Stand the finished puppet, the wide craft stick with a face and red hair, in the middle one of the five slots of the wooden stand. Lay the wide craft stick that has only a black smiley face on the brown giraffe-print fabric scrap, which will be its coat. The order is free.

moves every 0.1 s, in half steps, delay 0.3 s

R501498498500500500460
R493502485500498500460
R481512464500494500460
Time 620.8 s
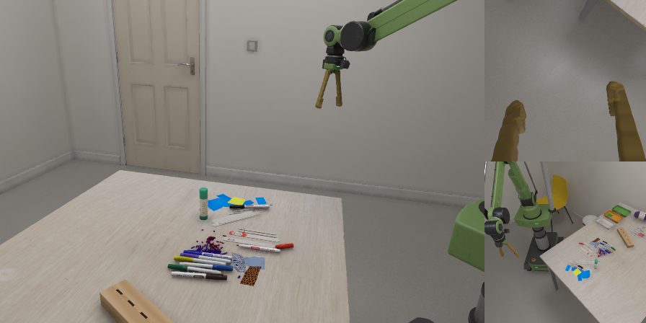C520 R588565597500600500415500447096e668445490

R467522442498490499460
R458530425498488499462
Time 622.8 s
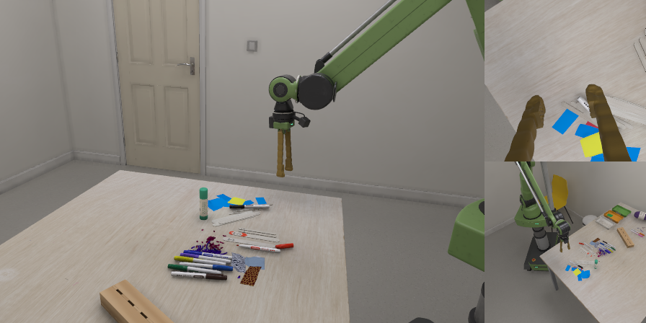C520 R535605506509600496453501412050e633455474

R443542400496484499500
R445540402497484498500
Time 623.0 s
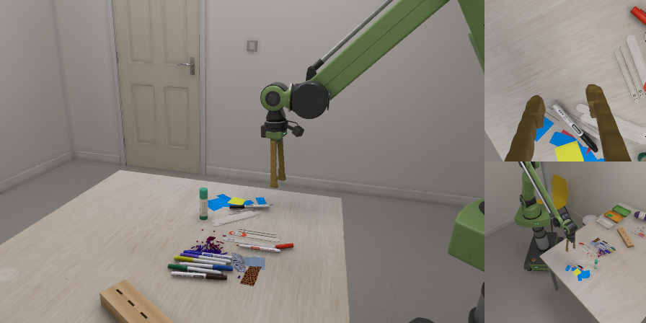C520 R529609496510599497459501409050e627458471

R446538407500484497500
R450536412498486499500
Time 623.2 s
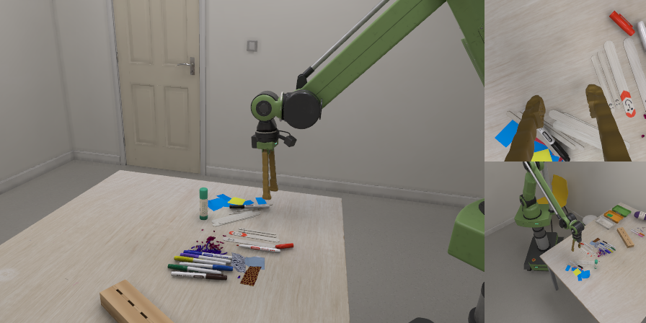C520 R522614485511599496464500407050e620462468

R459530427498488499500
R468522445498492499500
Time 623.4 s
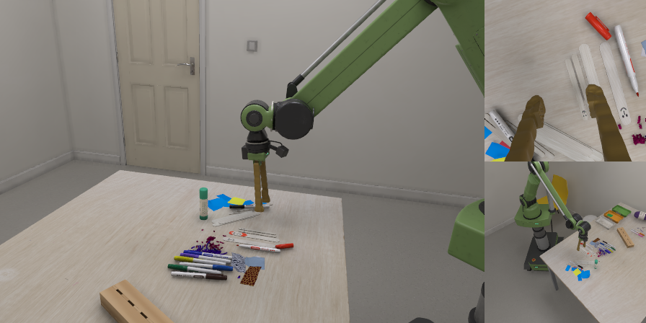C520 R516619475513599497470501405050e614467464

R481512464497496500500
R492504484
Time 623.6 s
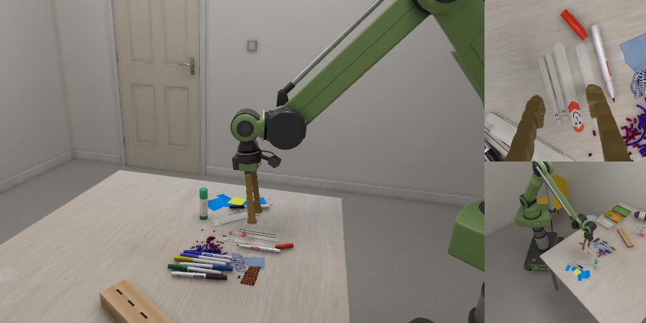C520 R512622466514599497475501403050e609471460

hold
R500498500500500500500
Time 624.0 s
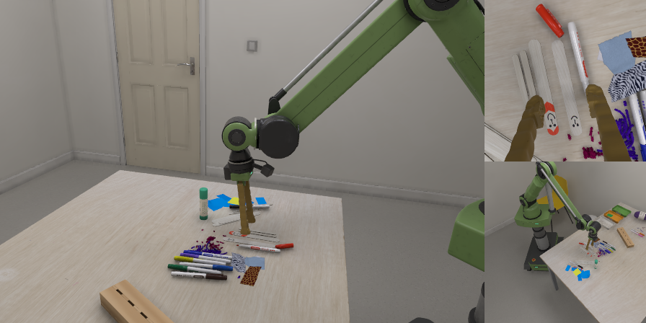C520 R509624462514599497477500403050e607473458

R475500504
R461508506500498500500
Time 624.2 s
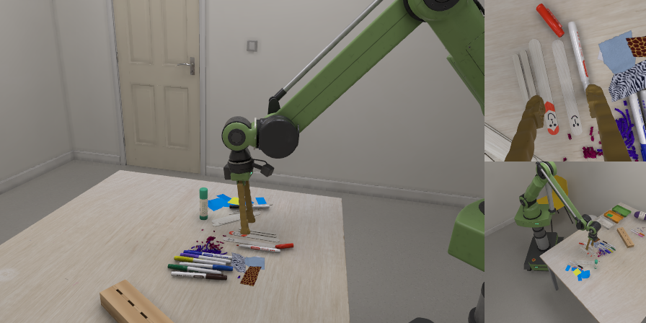C520 R509624462514599497477500403050e607473458

R457518506
R459528505
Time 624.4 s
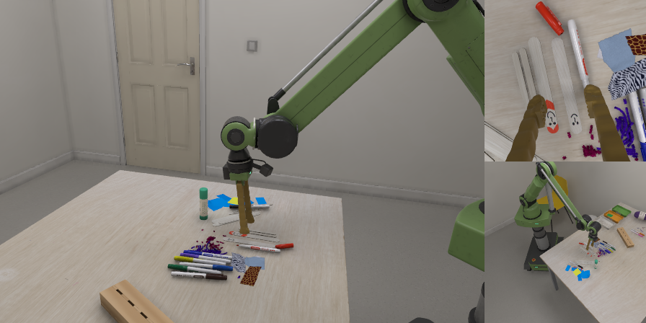C520 R506624463514599497477500403038e605475459

R470534503
R484532501
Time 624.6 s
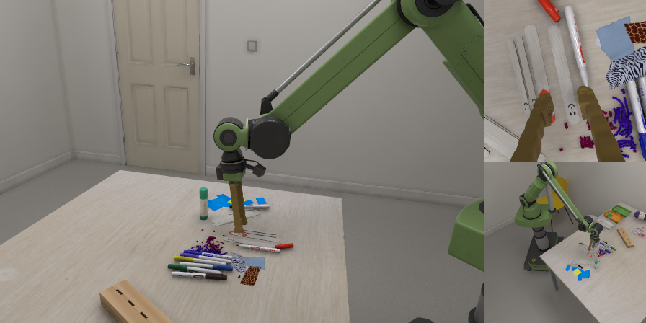C520 R501626463514599497477500403023e602478459

R494526498
R498518499
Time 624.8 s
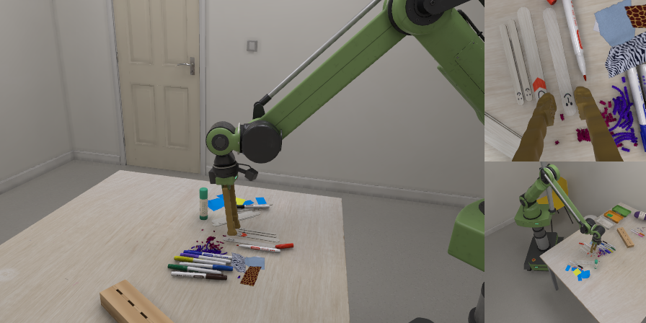C520 R498630464514599497477500403023e598482460

R501510498
R501506498
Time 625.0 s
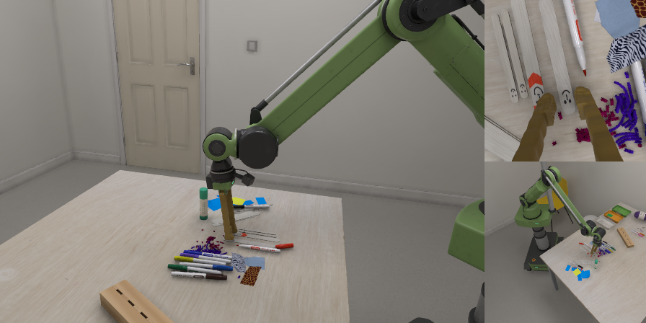C520 R497633464514599497477500403023e597485460

R501506498
R501508498
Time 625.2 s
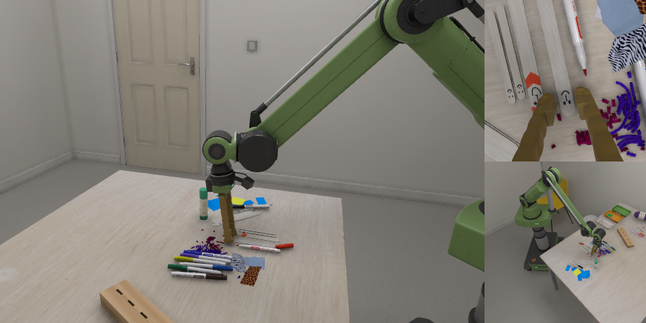C520 R497635464514599497477500403023e596485460

R501512498
hold
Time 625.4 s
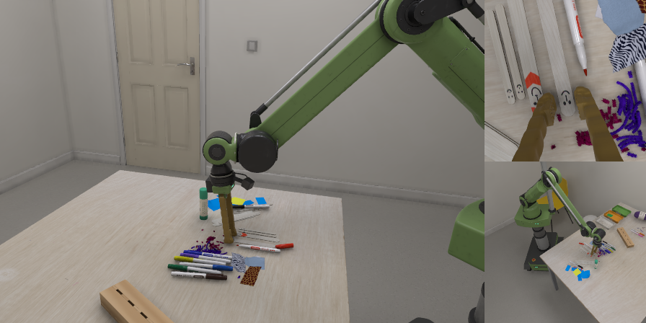C520 R497635464514599497477500403023e596485460

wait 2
R501510498500500500490
R501510498500500500490
R501510498500500500490
hold
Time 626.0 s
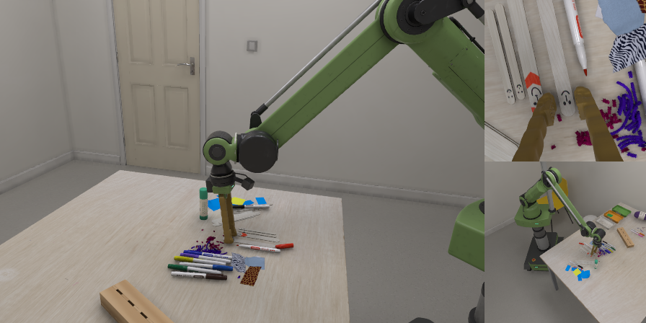C520 R497635464513599497477500403023e596485460

hold
R501510496500498500491
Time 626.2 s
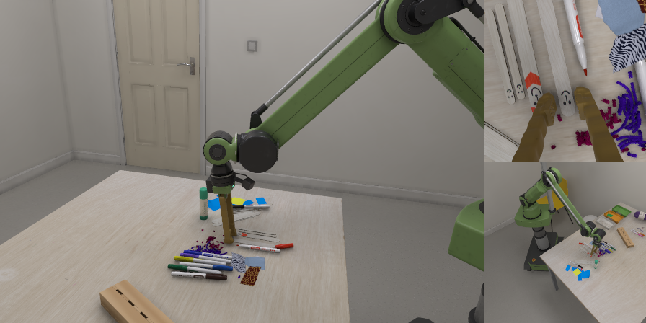C520 R497635464513599497477500403023e596485460

hold
hold
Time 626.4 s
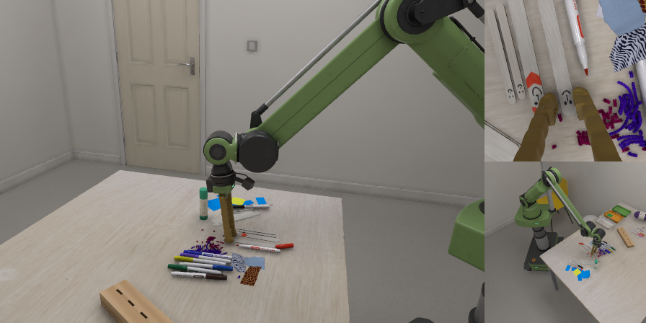C520 R497635464513599497477500403015e596485460

hold
hold
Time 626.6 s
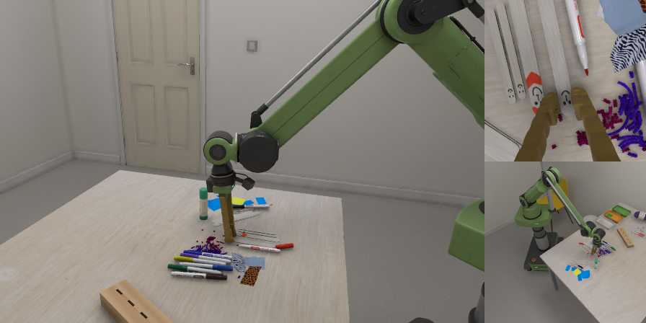C520 R497635464513599497478500402012e596485460

R502508497
R502502497
R502496497
R502488497
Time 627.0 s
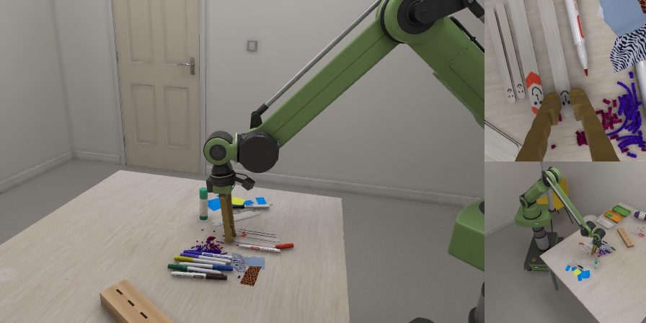C520 R497635464513599497478500402011e596485460

R501482498
R501478498
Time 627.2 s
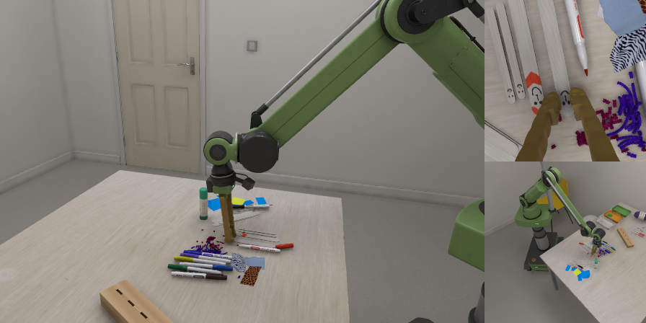C520 R497635464513599497478500402011e596485460

R501476498
R501482498
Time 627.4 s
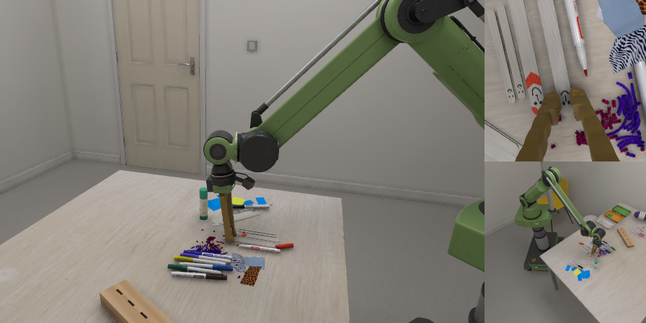C520 R497633464513599497478500402011e597484460

hold
hold
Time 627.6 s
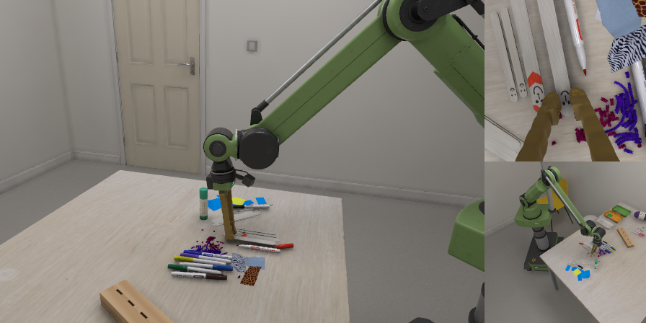C520 R497631464513599497478500402011e598483459

hold
hold
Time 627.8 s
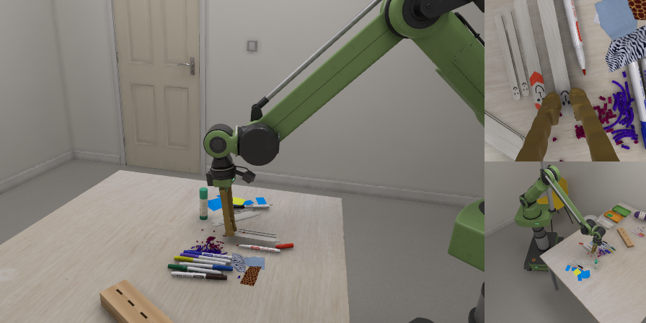C520 R497630464513599497478500402011e598482459

hold
hold
R500498497
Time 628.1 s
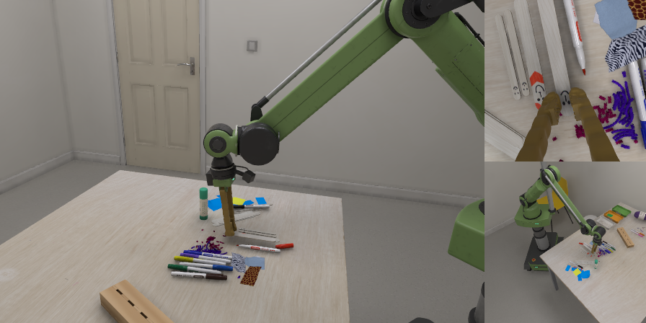C520 R497630464513599497478500402011e598482459

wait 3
R503488485500490500500
R507480470500478500500
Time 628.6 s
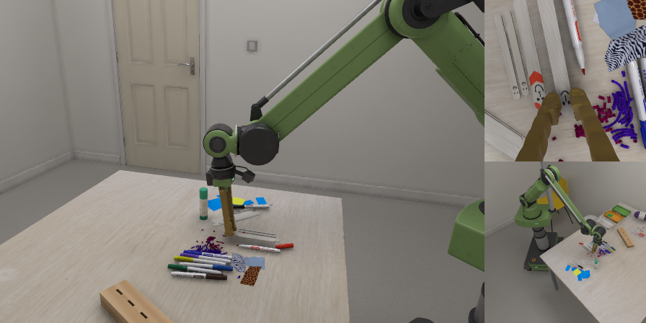C520 R497630464513599497478500402011e598482459

R510476451500466500500
R512480435499458502500
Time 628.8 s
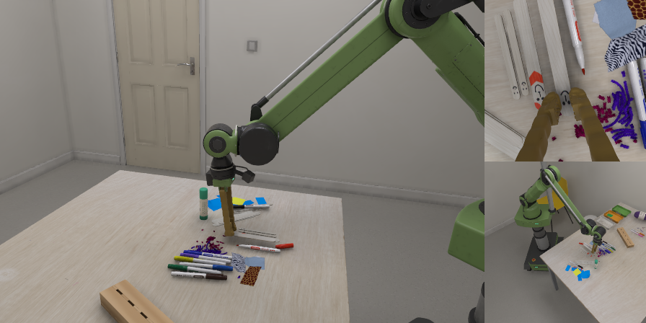C520 R497629463513599497481500402011e599482459

R514482422500452503500
R515484417500450503500
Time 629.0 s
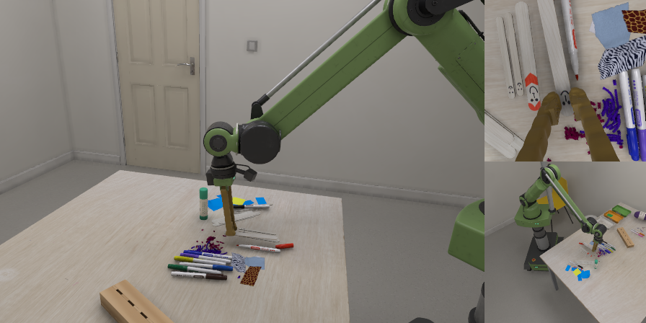C520 R498627458514599499493500400011e600480456

R515488420499448502500
R515494424500448500500
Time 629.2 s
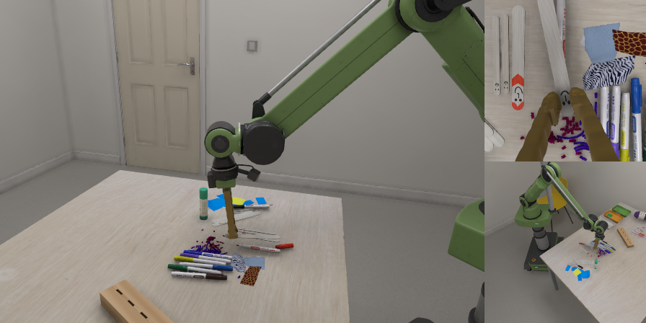C520 R500625450512599501511500401011e602478452

R511500429500448500500
R509506433500448500500
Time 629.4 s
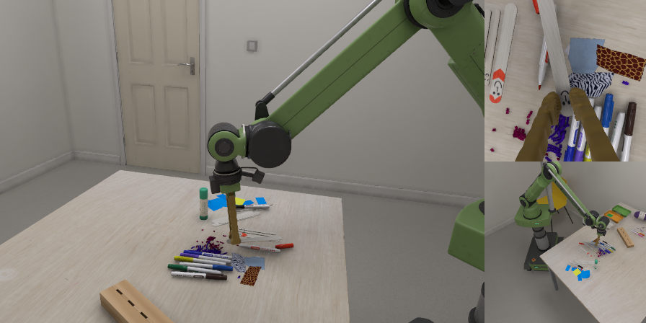C520 R501623441511599504530500405011e604477447

R510510438500448500500
R509514440500448500500
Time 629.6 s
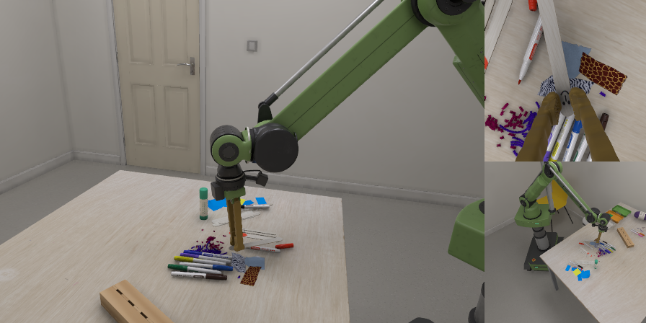C520 R502624434510599506549500413011e605476443

R508518444501448498500
R508522447501450498500
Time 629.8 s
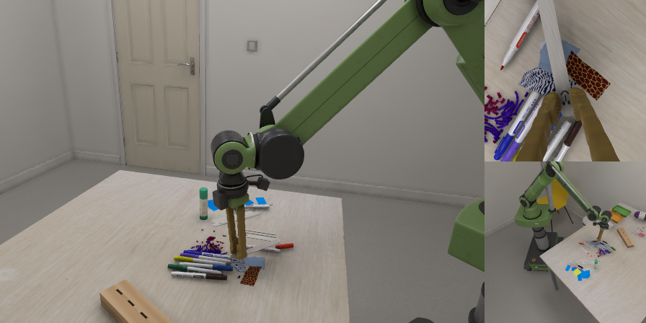C520 R503625427509599508565501424011e605477439

R507524453501456498500
R507522463501462498500
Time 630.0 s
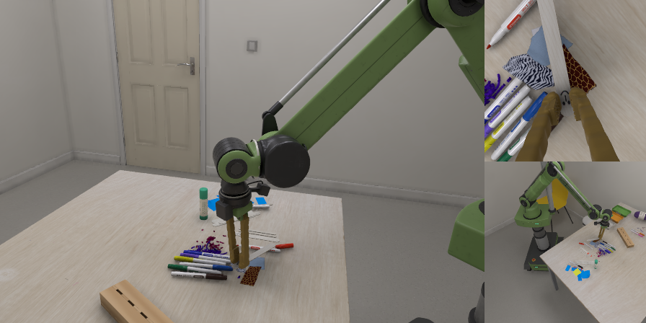C520 R504627421507599511579501438011e605478435

R506522475498472499500
R506522485498482499500
